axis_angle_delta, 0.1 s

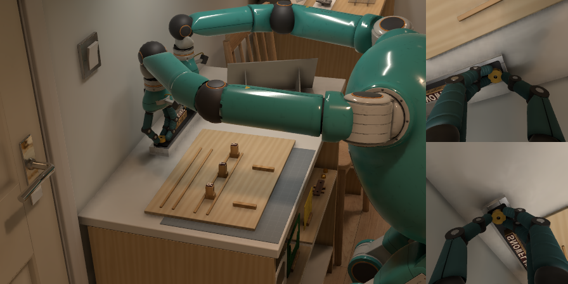R 652 -144 47, -1 -1 -100, -89 45 0, 16, tips 0 -16 145, 12 18 146, -12 16 146. L 648 65 47, 0 0 -100, 39 92 -1, 15, tips 0 16 144, 12 -15 145, -12 -18 146. Base. Camera -64 1550 943, 31 -82 -49, -94 -33 -4

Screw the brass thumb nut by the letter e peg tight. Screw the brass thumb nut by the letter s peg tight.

right position: -0.1 0.0 0.0; rotation: 0.00 -0.02 -1.00 29.0; gripper: 0.0; thumb: 0.0 1.2 -0.5; index: 0.0 -0.9 -0.3; middle: 0.0 -0.9 -0.3
left position: 0.2 -0.1 0.0; rotation: 0.00 -0.02 -1.00 29.2; gripper: 0.0; thumb: 0.0 -1.6 -0.7; index: 0.0 1.0 -0.3; middle: 0.0 1.4 -0.5
base: 0.0 0.0 0.0
